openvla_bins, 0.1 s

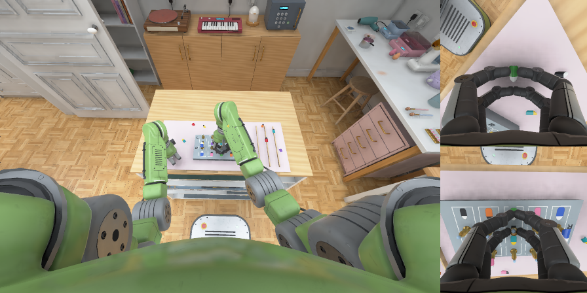R 9 15 807, -6 58 81, -100 -2 -5, 0, tips 18 -5 146, 18 8 146, -18 12 147, -18 -12 147. L -253 59 840, 2 47 88, -69 -63 35, 8, tips 19 12 131, 18 -12 131, -18 -6 130, -18 6 130. Base. Camera 781, 0 -48 -88

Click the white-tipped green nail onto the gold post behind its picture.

128 126 129 117 125 128 0 128 128 128 128 128 128 128 128 128 128 128 128 128 128 128 128 128 128 0 128 128 128 128 128 128 128 128 128 128 128 128 128 128 128
